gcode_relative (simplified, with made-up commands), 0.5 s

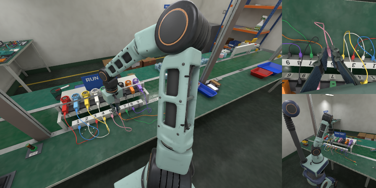R 446 62 184, 1 3 -100, -32 95 2, 11. Base. Camera -4 99 717, 67 -32 -67, -43 -90 0

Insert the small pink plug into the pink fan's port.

G91 G1 X103.8 Y-35.6 Z-15.3 A0.1 B0.0 C-17.3 S0.0
